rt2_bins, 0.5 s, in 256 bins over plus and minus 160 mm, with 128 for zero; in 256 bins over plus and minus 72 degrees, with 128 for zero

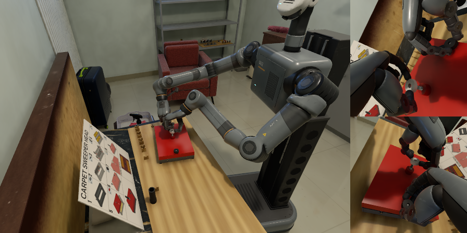R 558 -163 78, -20 4 -98, 22 97 0, 17, tips 17 28 123, 25 61 124, 6 62 124, -14 43 56. L 560 -45 106, 17 26 -95, -96 27 -9, 11, tips 17 -26 107, 25 -63 109, 6 -44 68, -13 -42 61. Base. Camera 633 766 748, -10 -82 -56, -99 13 -3

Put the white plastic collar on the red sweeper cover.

0 128 128 128 128 128 128 249 128 128 128 128 128 128 128 128 128 128 128 128 128 128 120 132 144 128 232 128 128 128 128 128 128 128 128 128 128 128 128 128 128 128
